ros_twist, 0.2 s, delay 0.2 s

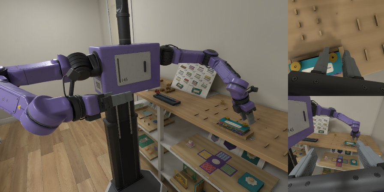R 372 -202 327, -18 98 -7, 95 19 23, 94. L 502 434 82, 18 42 -89, 92 -40 0, 33. Base. Camera 821 -390 505, -79 50 -35, 55 83 -5

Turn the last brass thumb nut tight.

right_twist: {linear: {x: 0.000, y: 0.000, z: 0.000}, angular: {x: 0.00, y: 0.00, z: 0.00}}
right_gripper: {position: 0.094}
left_twist: {linear: {x: -0.003, y: 0.003, z: -0.001}, angular: {x: -0.27, y: -0.01, z: 0.95}}
left_gripper: {position: 0.033}
cmd_vel: {linear: {x: 0.000, y: 0.000}, angular: {z: 0.00}}
